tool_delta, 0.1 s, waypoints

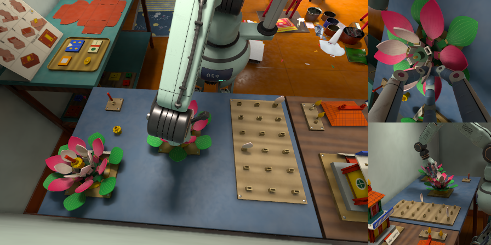R -28 529 274, 2 92 39, -11 39 -91, 0, tips 0 -9 146, 6 4 146, -6 4 146. Base. Camera 652, -1 86 51, 100 1 0

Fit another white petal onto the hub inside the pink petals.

R500500503500500500500t500509495i491494494m510493493 B500500500
